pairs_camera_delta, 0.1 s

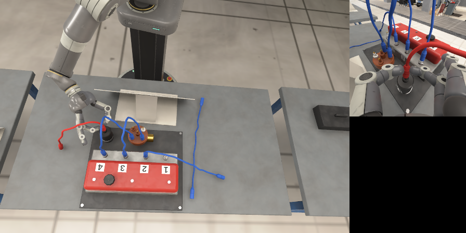R -315 46 936, 57 80 16, -72 59 -38, 11, tips 0 -20 158, 30 94 177, 0 13 161, -30 94 177. Base. Camera 1055, 11 -42 -90

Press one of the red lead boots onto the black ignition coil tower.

position x=-1 y=+1 z=+5 rotation rx=+0.0 ry=-0.1 rz=+0.1 grip=-11 thumb thumb_x=+0 thumb_y=+10 thumb_z=-5 index index_x=+0 index_y=+0 index_z=+0 middle middle_x=+0 middle_y=-16 middle_z=-9 ring ring_x=+0 ring_y=+0 ring_z=+0
